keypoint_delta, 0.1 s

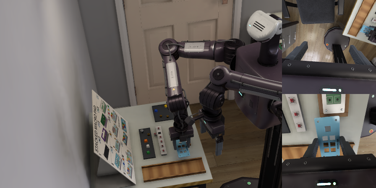R 64 1464 1309, 0 100 0, 99 0 15, 55. L 155 1090 991, 0 100 0, -33 0 94, 110. Base. Camera 1532, -6 65 76, 100 9 0

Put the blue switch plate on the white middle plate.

R500501561510500502493500498 L500500501499500500499500500
